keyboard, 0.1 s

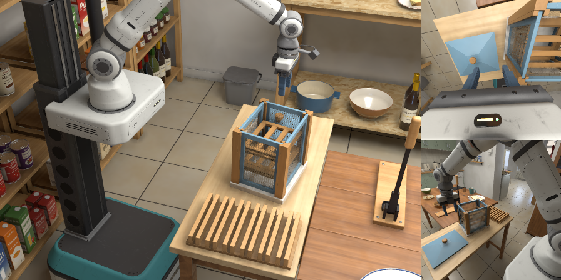R 246 888 1515, 0 100 0, -40 0 -92, 52. Camera 1122, 0 59 81, 100 0 0

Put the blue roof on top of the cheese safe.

> d1 f16 w19 q1
